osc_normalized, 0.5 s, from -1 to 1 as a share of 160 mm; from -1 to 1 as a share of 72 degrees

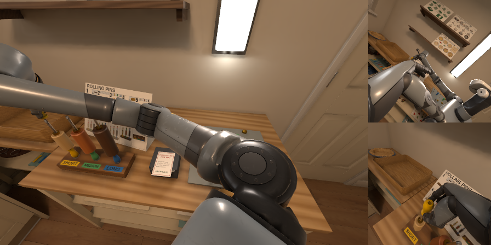R 737 -29 295, 15 31 -94, 79 -61 -8, 5, tips 18 32 123, 25 62 125, 6 45 66, -13 43 58. L 169 295 546, -27 -93 -24, -96 28 -1, 96, tips 17 13 122, 29 -106 123, 6 -107 125, -18 -107 121. Base. Head -49 40. Camera 106 -64 569, 50 -58 -64, -76 -65 0

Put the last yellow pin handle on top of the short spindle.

[0.009, 0.011, -0.081, 0.000, 0.000, 0.000, 1.00, 0.000, 0.000, 0.000, 0.000, 0.000, 0.000, 0.000, 0.000, 0.000, 0.000, 0.000, 0.000, 0.000, 0.000, 0.000, 0.000, 0.000, 0.000, -1.00, 0.000, 0.000, 0.000, 0.000, 0.000, 0.000, 0.000, 0.000, 0.000, 0.000, 0.000, 0.000, 0.000, 0.000, 0.000, 0.000, 0.000]
